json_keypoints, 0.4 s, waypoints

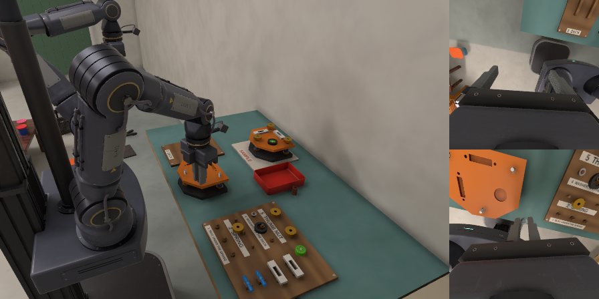R 337 -142 101, 0 -1 -100, 34 -94 1, 15. L 202 382 276, 0 0 -100, 10 -100 0, 110. Base. Camera 107 -821 663, 35 77 -54, 91 -40 2
{"right": {"points": [336.8, -140.8, 220.7, 331.0, -125.2, 100.5, 343.1, -158.2, 100.8]}, "left": {"points": [202.2, 381.3, 396.1, 208.9, 317.1, 275.9, 196.1, 446.5, 276.4]}, "base": [0.0, 0.0, 0.000]}

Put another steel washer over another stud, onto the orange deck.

{"right": {"points": [323.8, -50.3, 232.4, 318.4, -36.1, 112.4, 328.7, -64.4, 112.4]}, "left": {"points": [202.3, 381.4, 396.1, 208.9, 317.2, 275.8, 196.1, 446.5, 276.3]}}
